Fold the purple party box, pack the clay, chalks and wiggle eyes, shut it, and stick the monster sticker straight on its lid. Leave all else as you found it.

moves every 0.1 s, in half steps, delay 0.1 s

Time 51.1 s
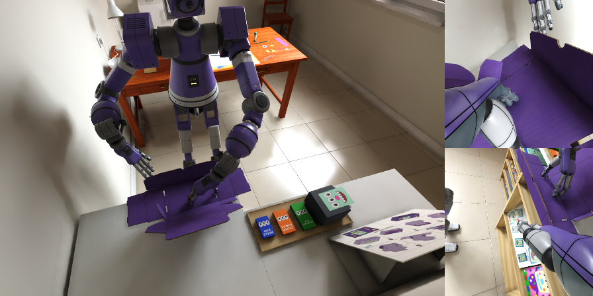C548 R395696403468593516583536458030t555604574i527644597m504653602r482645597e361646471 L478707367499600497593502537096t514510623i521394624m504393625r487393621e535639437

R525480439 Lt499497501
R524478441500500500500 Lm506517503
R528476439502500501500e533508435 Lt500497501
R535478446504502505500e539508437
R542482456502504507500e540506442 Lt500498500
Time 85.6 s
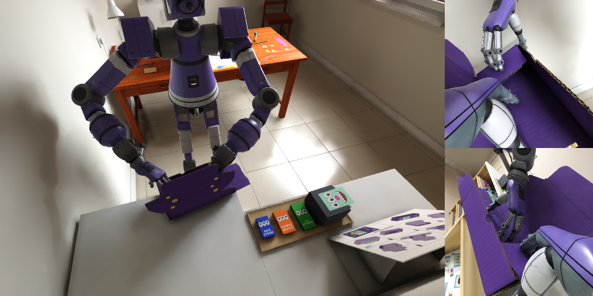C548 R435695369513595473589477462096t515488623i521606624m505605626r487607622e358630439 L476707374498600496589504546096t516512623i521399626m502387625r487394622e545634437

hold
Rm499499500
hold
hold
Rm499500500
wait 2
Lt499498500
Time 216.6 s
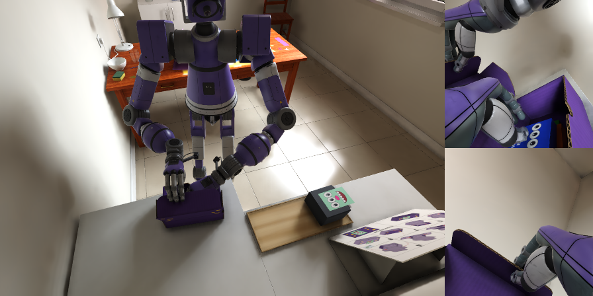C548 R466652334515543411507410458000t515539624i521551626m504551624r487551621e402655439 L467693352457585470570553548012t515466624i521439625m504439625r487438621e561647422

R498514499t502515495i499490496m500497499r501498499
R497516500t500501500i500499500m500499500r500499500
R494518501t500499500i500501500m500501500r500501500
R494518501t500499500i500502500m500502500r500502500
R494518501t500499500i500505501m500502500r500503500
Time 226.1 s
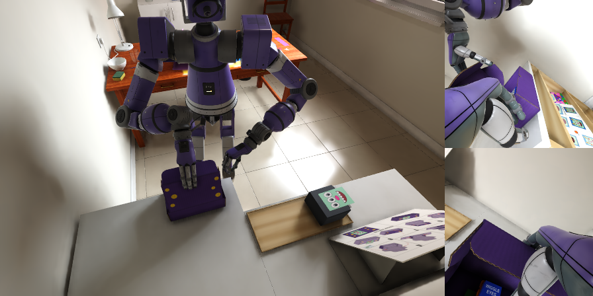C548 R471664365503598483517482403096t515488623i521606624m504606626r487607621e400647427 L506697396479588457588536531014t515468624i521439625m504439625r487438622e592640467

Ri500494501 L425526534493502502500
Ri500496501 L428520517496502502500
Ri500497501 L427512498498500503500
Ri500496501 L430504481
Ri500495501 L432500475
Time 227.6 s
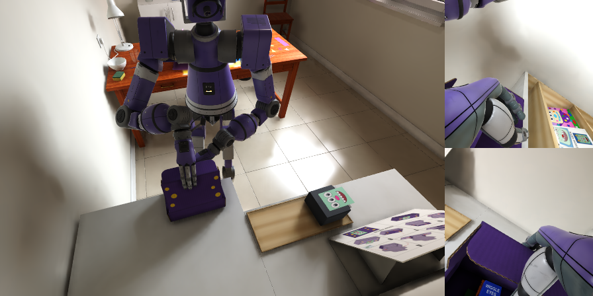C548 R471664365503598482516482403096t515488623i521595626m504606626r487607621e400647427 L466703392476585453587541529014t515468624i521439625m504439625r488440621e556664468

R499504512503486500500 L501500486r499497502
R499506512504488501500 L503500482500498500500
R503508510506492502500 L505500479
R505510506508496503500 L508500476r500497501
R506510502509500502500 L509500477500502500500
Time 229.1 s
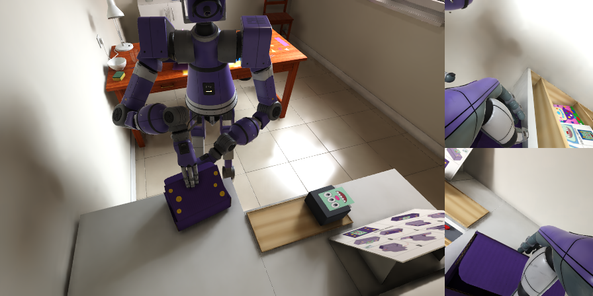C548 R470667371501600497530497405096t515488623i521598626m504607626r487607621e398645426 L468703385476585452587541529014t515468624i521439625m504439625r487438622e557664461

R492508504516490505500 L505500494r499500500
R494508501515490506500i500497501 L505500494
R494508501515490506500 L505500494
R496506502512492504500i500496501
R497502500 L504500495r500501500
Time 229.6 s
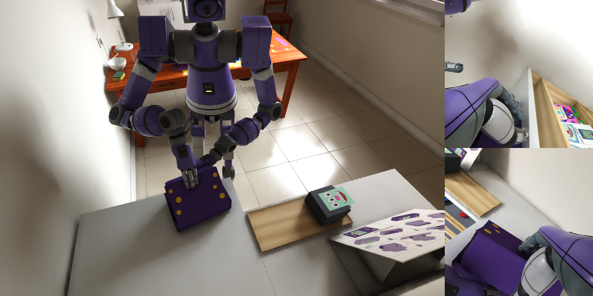C548 R468670372495599511538512408096t515488623i521601626m504607626r487607621e397642423 L468703384476585452587541529014t515468624i521439625m504439625r487438622e557663460

Ri500496501
Ri500497500
hold
L504500515500490500500
Ri500497501 L508498543500472500500
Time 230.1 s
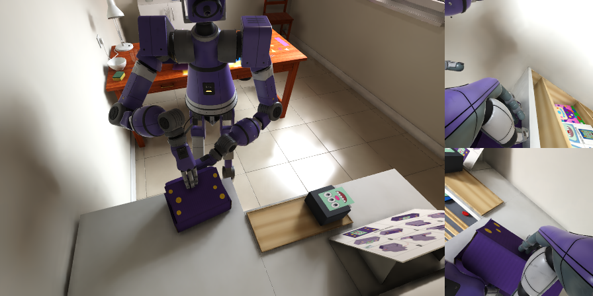C548 R468670372495599512539513409096t515488623i521601625m504607626r487607621e397641422 L469703384476584452586541529014t515468624i521439625m504439625r487438622e557663460

Ri500496501 L527500565500468500500
Ri500496501 L555502570501478498500r501500500
Ri500495501 L574500562501490498500
Ri500496501 L584496552
Ri500496501 L587488527503500500500
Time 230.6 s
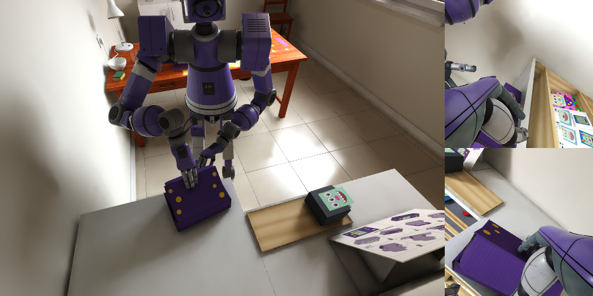C548 R468670372495599512539513409096t515488623i521598626m504607626r487607621e397642423 L482703400486585449580540545014t515468624i521439625m504439625r488438622e555662488

L588480498507500498500e581464495
L590472472510498497500e581464470
L591470457510498497500e584458450
L581472443510498497500
Ri499497501 L570478428511498495500
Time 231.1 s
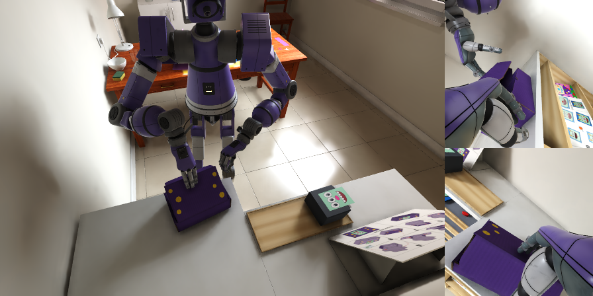C548 R468669372495599512539513409096t515488623i521596626m504607626r487607621e397642422 L504697397487588454580536548014t515468624i521439625m504439625r488438622e578650484

L554486416511498495500
L547490403511498495500
Ri500498500 L539494400510498497500
Ri500499500 L536494397510498497500
Ri500500499 L527496399510500497500e488492415
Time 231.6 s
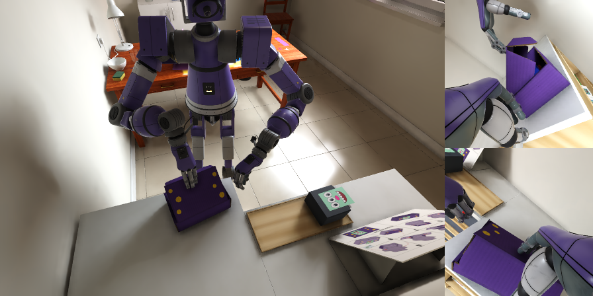C548 R468670372495599512539513409096t515488623i520596627m504607626r487607621e397642422 L520694371492593464580528553014t515468624i521439625m504439625r488438622e589643460

Ri500499500 L513500405507500498500
Ri500501500 L488504415504504498500
L463506428501508498500
Ri500499500 L445506447498510499500
L430506461499514502500
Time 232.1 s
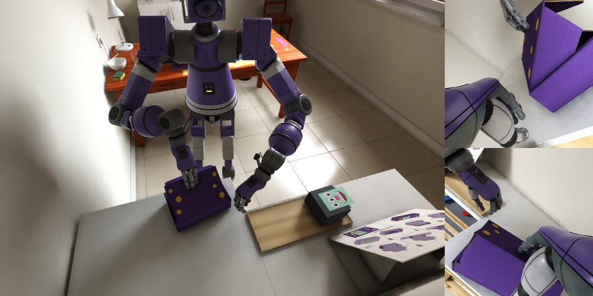C548 R468670372495599512539513409096t515488623i520598626m504607626r487607621e397642422 L518695348492595469583524551014t515468624i521439625m504439625r488438622e581643438

L427504471499514502500
Ri500497501 L432502477498514499500
Ri500496501 L439502488498512499500
L450500498500508500500
Ri500497501 L467500501500504500500
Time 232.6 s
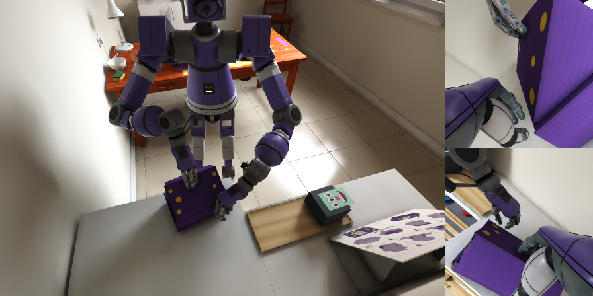C548 R468670372495599512539513409096t515488623i521597626m504607626r487607621e397641422 L501695341488595469588524541014t515468624i521439625m504439625r488438622e568646426

L487498501500502500500
hold
Ri501500500
Rt500501500m500499500r500498500
R501504498497500498500t500506502i500498500m500494500r500493500
R504508495492498497500t500509501i500499499m500488500r500488500 L502502501
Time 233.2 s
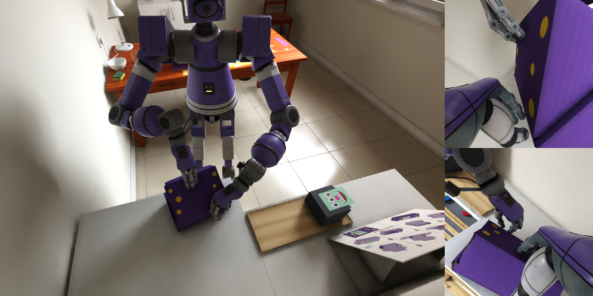C548 R468670372495599512539513409096t515488623i521597627m504606626r487607621e397642422 L497695342488595470589524539014t515468624i521439625m504439625r488438622e565646424

R503510492488496496500t500508501i500504499m500489500r500488500 L500502503500498500500
R503510492486496495500t500505500m500496500r500494500 L500500503
R502510494488496493500t500504500m500501500r500497500 L500498503
R502512494488496493500i500498500m500499500 L500500503
R503512492488496493500t500507501i500495501m500497500 L500500503500498500500
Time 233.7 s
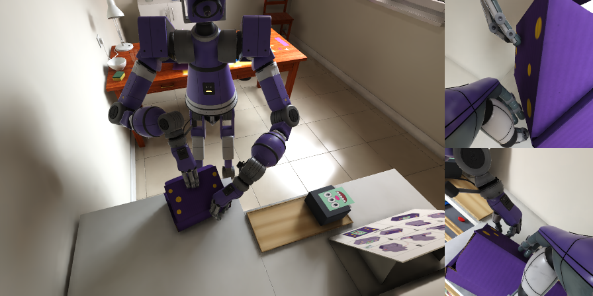C548 R469672370499600502542502409086t515498624i521600626m504596625r487594621e395643427 L497695342488595470589524540014t515468624i521439625m504439625r488438622e566647425

R503512492489498495500t500506501i500495501m500496500r500499500
R503514490489498495500t500506500i500496500m500496500r500498500 L499500502
R505516486491498496500t500503500
R507518483494498498500t500503500m500497500r500498500
R511520478t500505500i500498500m500497500r500497500
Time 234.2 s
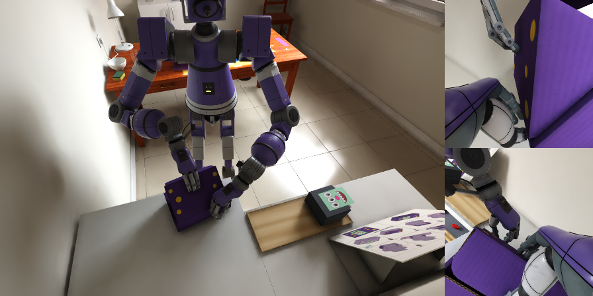C548 R470675367505599491544490411074t516505625i521594626m504593625r487592621e393645431 L497695343488595470588524540014t515468624i521439625m504439625r488438622e566647426

R512520474502500501500i500497500r500497500
R513518472506500502500m500497500r500497500
R510512480506500502500t499504500i500497500m500497500r500497500
R504506491t499504500i500497500m500497500r500497500
Rt500503500i500498500m500497500
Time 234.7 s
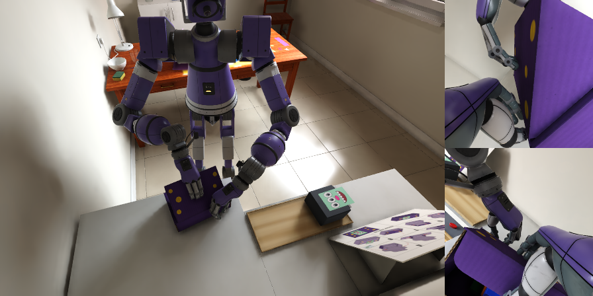C548 R473679361504600493545492411068t516507625i521591626m504589625r487588621e398646427 L497696343488595470588524540014t515468624i521439625m504439625r488438622e566647426

Rt500502500r500498500
Rt500500499i500501500m500499501
R498510503496500499500t500499500
R496520509489500495500
R491528516484500491500m500499500
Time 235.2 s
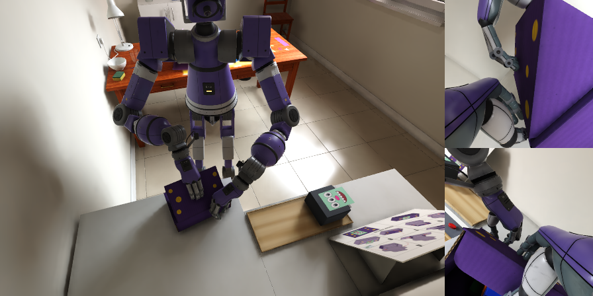C548 R473680361504599490545489411069t515506624i521590626m504588625r488585621e398646428 L497695343488595470588524540014t515468624i521439625m504439625r488438622e566647426

R489530519482500491500t500501500i500501500
R492522514488500493500t500501500
R495512506
R498506503r500500501
hold
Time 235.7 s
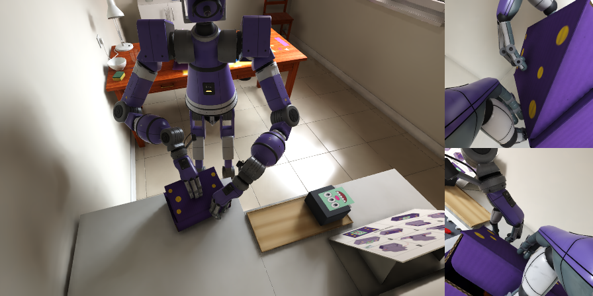C548 R471684364511597479544476413073t515504624i521592626m504591625r487586621e393649438 L497696343488595470588524540014t515468624i521439625m504439625r488438622e566647426

Rt500501500
Rm500497500
R496508509509502504500t500501500m500498500
R491510518520502510500t500501500i500501500m500501500r500500499 L501500498
R491508523528502513500t500499500i500501500r500501500 L506498495
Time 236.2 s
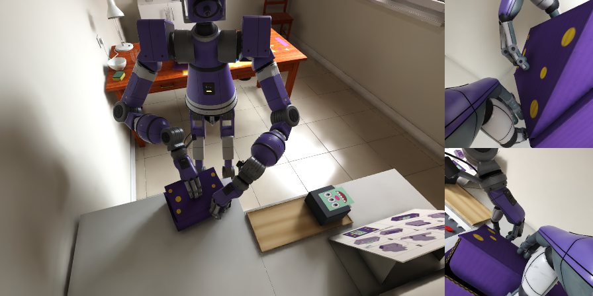C548 R471685364510598481544478413075t515503624i521593626m504593625r487587622e394649438 L497696343488595470588524540014t515468624i521439625m504439625r488438622e566647426

R488506523531500515500t500498500i500502500m500501500r500502500 L512496491500498500500
R489506522529500514500t500497500i500502500m500499500r500503500 L525492496500496500500
R491506518523500512500t500495500i500504500m500501500r500505500e506488472 L538486506500494500500
R494504518520500510500t500490500i500509499m500507501r500511500 L548482516500492500500
R494506515517500507500t500490499m500508501r500514500 L552480523500490500500
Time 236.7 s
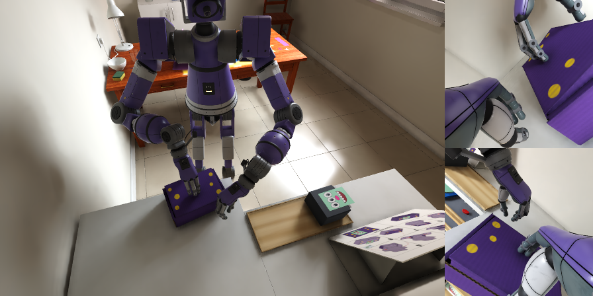C548 R468686371498600503544504410084t515499624i521597626m504599624r487590622e395646431 L502694342489595469587524543014t515468624i521439625m504439625r488438622e569646427

R494508515511500505500i500505499 L554474532500488500500
R495508514508500503500m501502501 L556472541500486500500
R493510512i500499500m501498501r500502500 L556472549500486500500
R493510512m501495501 L553474549500486500500
R496510512m501493501 L535482533
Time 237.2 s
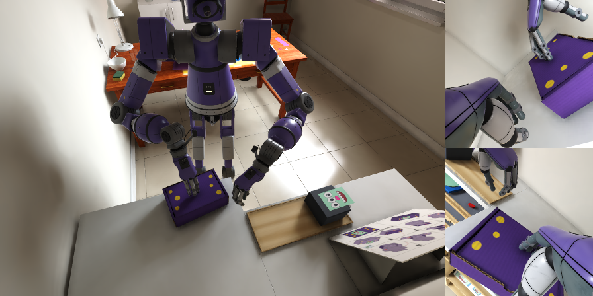C548 R466687374495599511544512411096t515490623i521605625m504612625r487604622e394645430 L518686352493594468581524553014t515468624i521439625m504439625r488438622e583642440

Rm501491501
R498508503m501490502 L502500501
Rm500489502
Rm500489502
R500508493m500488502 L507496500500498500500
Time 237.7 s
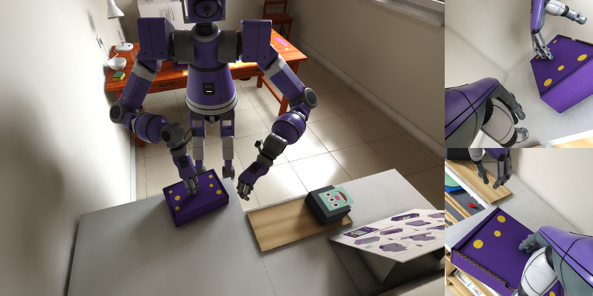C548 R466687375495599510544511411096t515490623i521604625m505609624r487605622e394645431 L522684357494594468579524556014t515468624i521439625m504439625r488438622e588640445

R504508478m500490502 L516488502
R505508469m499492502 L523486502
R505508466m498498501 L524486501
R503508465m498505501 L523486502
R506506465m498510501 L523484502
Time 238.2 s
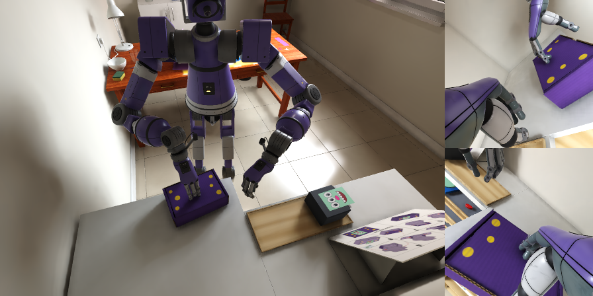C548 R468687369495599511544512411092t515490623i521604625m505589625r487605622e397645427 L527681358494594468579524556014t515468624i521439625m504439625r488438622e591637446

R503506475m498515501 L516490499
R501508488m498518500
Rm499520499 L501500498
Rm499522498
Rm499523498
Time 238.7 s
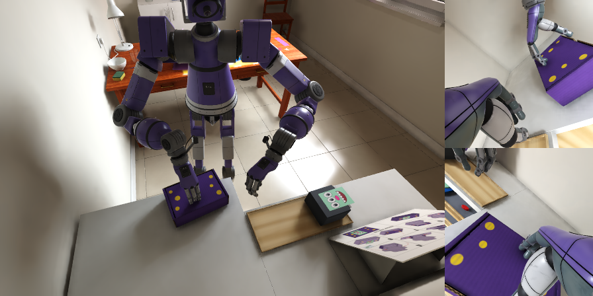C548 R468687365495599511544512411095t515489623i521604625m504595625r487605622e399645425 L530679358494594468579524556014t515468624i521439625m504439625r488438622e593634447

Rm499521498
Rm499518498
Rm500515498 L501502496
hold
Rm500509499
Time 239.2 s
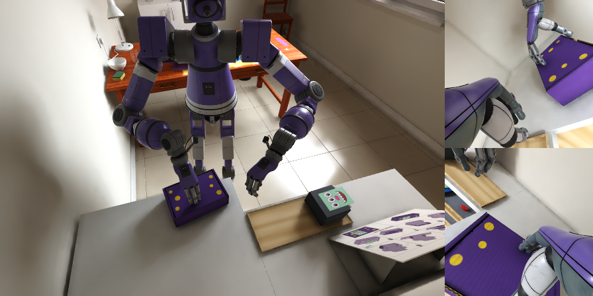C548 R468687365495599510544511411096t515490623i521604625m503609625r487605622e399645425 L530679358494594468579524556014t515468624i521439625m504439625r488438622e593634447

Rm500508499
Rm500506499
R501506506500500500500m500505499
R502492524491500496500m500504500
R500482537478500489500m500501500 L501500498
R497488538466500482500m500493501
R497510528458500479500m500491501
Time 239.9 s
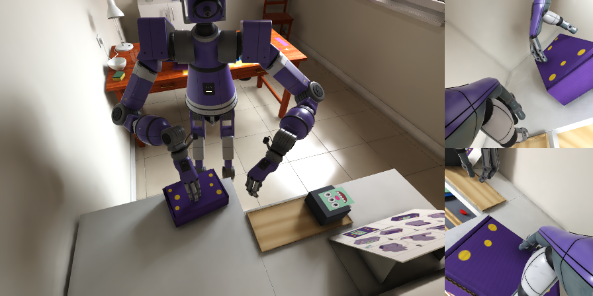C548 R469685369499600500544501410096t515490623i521604625m503614624r487605622e395646431 L530679357494594468579524556014t515468624i521439625m504439625r488438622e593634447

R499526512457500478500
R503530500463498480500m501496500
R509524484477498488500
R515514473489500495500m500499500
R516504467
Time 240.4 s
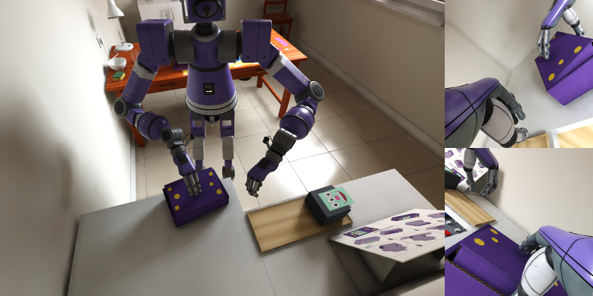C548 R470690370516593468541464416096t515489623i521604625m504604625r487605622e390651449 L530679357494594468579524556014t515468624i521439625m504439625r488438622e593634447

R516502465497500500500
R517500463e518502469
R514500471t500502501
R508500486
hold
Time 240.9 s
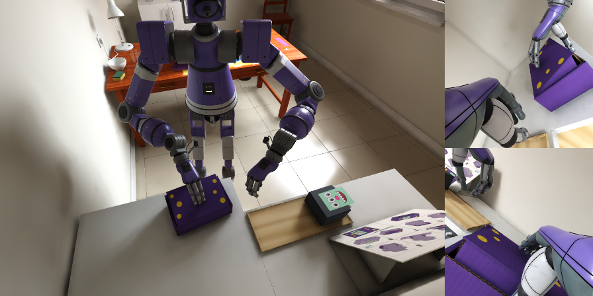C548 R474690360516593466541462417096t515488623i521604625m504604625r487605622e396653443 L530679357494594468579524556014t515468624i521439625m504439625r488438622e593634447

hold
Rt500502500
R496496505503502500500t499500500i500492501m500495500r500496500
R491482518506504502500t500499500i500487501m500490500r500491500
R486472529509506504500i500486500m500488500r500489500
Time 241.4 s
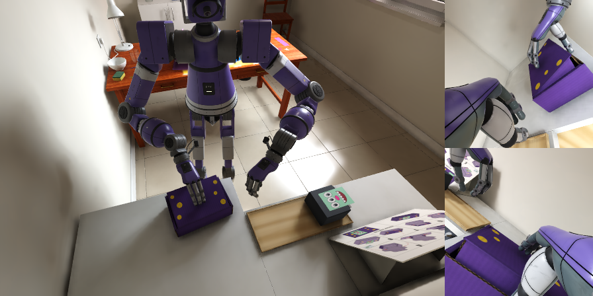C548 R474690361516593467541463417096t515490623i521602625m504603625r487604622e396653442 L530679357494594468579524556014t515468624i521439625m504439625r488438622e593634447

R484470533515506506500i500489500m500488500r500489500
R485472534522504511500i500495500m500489500r500489500
R486476532528502513500i500496500m500495500r500496500
R488484531528500513500t500506502i500499500m501500500r500495500
R491500523522498511500t500516503i500494500m500499500
